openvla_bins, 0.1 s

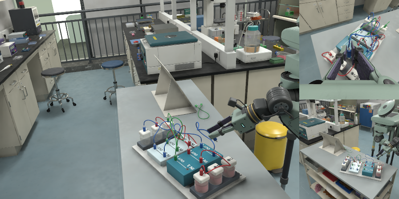R 230 122 986, -69 48 54, 33 -46 83, 11. Base. Camera 750, -8 -91 -41

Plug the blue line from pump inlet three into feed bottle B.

127 143 128 127 128 133 19 128 128 128
